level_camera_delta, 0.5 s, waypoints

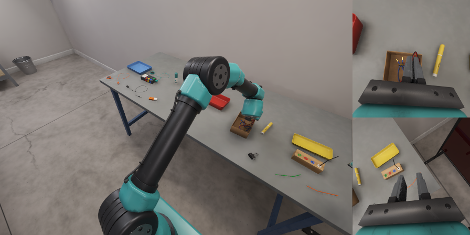R 628 478 216, 63 71 31, 45 -1 -89, 26. L 437 613 625, 43 71 55, 79 0 -62, 2. Camera 1503, 0 72 70, 100 0 0

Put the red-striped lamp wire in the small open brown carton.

R500500500 L449541469500500500504
